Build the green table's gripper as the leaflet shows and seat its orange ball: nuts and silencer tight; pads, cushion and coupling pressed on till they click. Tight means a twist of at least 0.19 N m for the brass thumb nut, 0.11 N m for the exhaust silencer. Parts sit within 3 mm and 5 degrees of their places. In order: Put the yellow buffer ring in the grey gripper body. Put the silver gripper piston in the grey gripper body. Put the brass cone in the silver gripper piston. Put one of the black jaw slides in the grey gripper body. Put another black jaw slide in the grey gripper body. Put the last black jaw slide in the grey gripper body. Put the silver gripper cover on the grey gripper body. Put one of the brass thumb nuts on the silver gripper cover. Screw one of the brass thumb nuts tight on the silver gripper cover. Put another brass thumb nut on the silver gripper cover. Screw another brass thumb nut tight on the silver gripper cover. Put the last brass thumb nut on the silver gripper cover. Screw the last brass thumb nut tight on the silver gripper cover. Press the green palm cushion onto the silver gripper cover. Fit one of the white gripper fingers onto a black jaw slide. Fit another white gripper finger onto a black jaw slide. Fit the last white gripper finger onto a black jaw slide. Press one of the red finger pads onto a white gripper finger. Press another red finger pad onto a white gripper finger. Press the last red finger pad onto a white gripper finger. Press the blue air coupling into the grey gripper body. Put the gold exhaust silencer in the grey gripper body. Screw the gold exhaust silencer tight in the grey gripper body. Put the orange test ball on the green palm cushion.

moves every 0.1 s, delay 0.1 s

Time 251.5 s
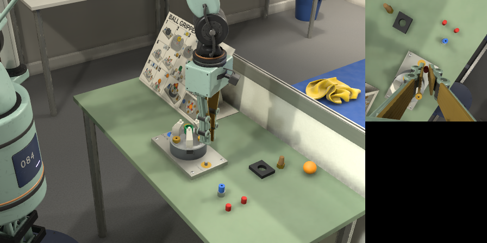C534 R518694537502600499445500417012e471503534

R466488551501492502500
R468496547501494502500
R472502541502495502500
R480508529
R488512518502498502500
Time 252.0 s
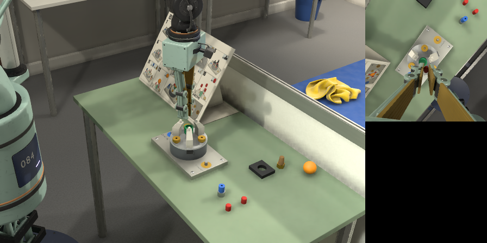C534 R502690560502600498455499411012e460495552

R494509508
hold
hold
hold
R500501500
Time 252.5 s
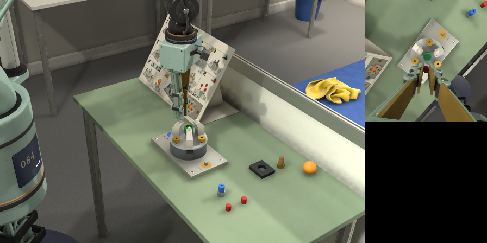C534 R500693564500600500456500410014e461497555

R500503500
R500505500
R500505500
R500505500
R500505500
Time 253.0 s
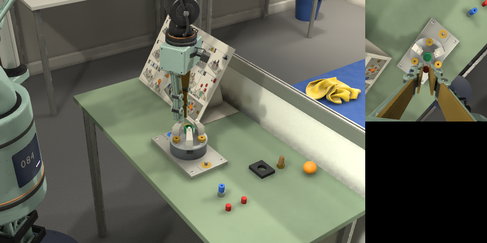C534 R500695564500600500456500410015e463498555

R500506500
R500506500
R500506500
R500505500
R500507500
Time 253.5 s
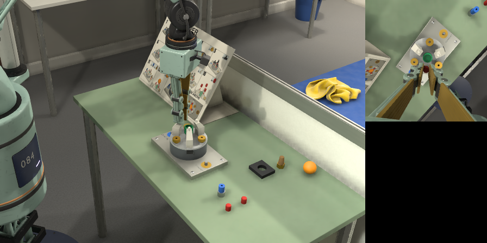C534 R500697563500600500456500410015e465500556

hold
hold
R500500500
hold
hold
hold
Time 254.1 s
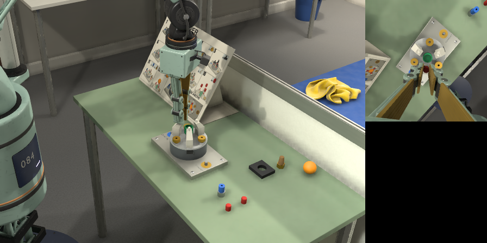C534 R500697563500600500456500410015e465500556

hold
hold
R499500500500500500510
R499500500500500500509
hold
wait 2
